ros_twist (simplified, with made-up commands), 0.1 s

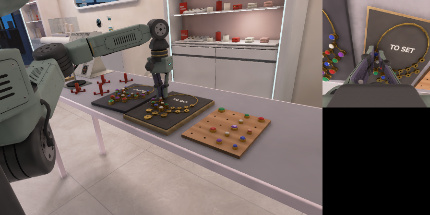R 783 -72 47, 0 0 -100, -21 -98 0, 10. Base. Camera 23 -373 346, 85 35 -40, 35 -93 -9

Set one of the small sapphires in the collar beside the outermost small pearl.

twist: {linear: {x: -0.002, y: -0.001, z: -0.037}, angular: {x: 0.00, y: 0.00, z: 0.00}}
gripper: {position: 0.000}
cmd_vel: {linear: {x: 0.000, y: 0.000}, angular: {z: 0.00}}
